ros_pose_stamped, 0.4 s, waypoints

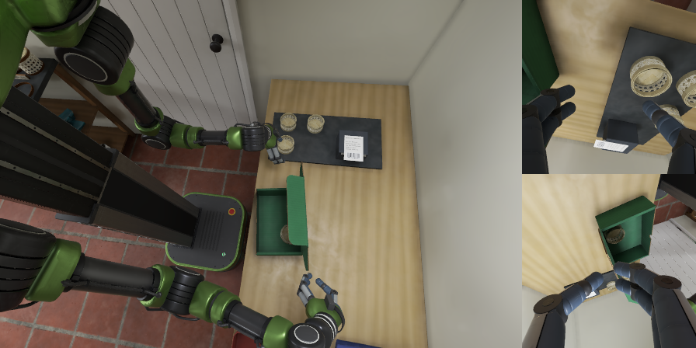R 618 -186 1079, -18 57 -80, -97 3 25, 13, tips 0 -16 145, 12 14 146, -12 15 146. L 460 283 942, 37 0 -93, -13 99 -6, 83, tips 0 51 145, 12 -49 147, -12 -49 147. Base. Camera 533 -165 1881, -13 33 -93, 99 15 -9
right_pose: {position: {x: 0.6182, y: -0.1856, z: 1.0789}, orientation: {x: -0.632, y: 0.708, z: 0.288, w: 0.128}}
right_gripper: {position: 0.0131}
right_thumb: {thumb_x: 0.0000, thumb_y: -0.0157, thumb_z: 0.1452}
right_index: {index_x: 0.0115, index_y: 0.0142, index_z: 0.1464}
right_middle: {middle_x: -0.0115, middle_y: 0.0147, middle_z: 0.1464}
left_pose: {position: {x: 0.4597, y: 0.2832, z: 0.9415}, orientation: {x: -0.071, y: 0.979, z: -0.016, w: 0.188}}
left_gripper: {position: 0.0826}
left_thumb: {thumb_x: 0.0000, thumb_y: 0.0506, thumb_z: 0.1452}
left_index: {index_x: 0.0115, index_y: -0.0493, index_z: 0.1469}
left_middle: {middle_x: -0.0115, middle_y: -0.0490, middle_z: 0.1466}
base: {forward: 0.0000, left: 0.0000, turn_left: 0.000}

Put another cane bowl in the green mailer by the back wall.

right_pose: {position: {x: 0.6182, y: -0.1864, z: 1.0786}, orientation: {x: -0.632, y: 0.708, z: 0.288, w: 0.127}}
right_gripper: {position: 0.0143}
right_thumb: {thumb_x: 0.0000, thumb_y: -0.0158, thumb_z: 0.1452}
right_index: {index_x: 0.0115, index_y: 0.0145, index_z: 0.1465}
right_middle: {middle_x: -0.0115, middle_y: 0.0150, middle_z: 0.1465}
left_pose: {position: {x: 0.4768, y: 0.3949, z: 0.9461}, orientation: {x: -0.073, y: 0.976, z: -0.015, w: 0.206}}
left_gripper: {position: 0.0835}
left_thumb: {thumb_x: 0.0000, thumb_y: 0.0518, thumb_z: 0.1452}
left_index: {index_x: 0.0115, index_y: -0.0501, index_z: 0.1468}
left_middle: {middle_x: -0.0115, middle_y: -0.0493, middle_z: 0.1466}
base: {forward: 0.0003, left: 0.0003, turn_left: 0.000}
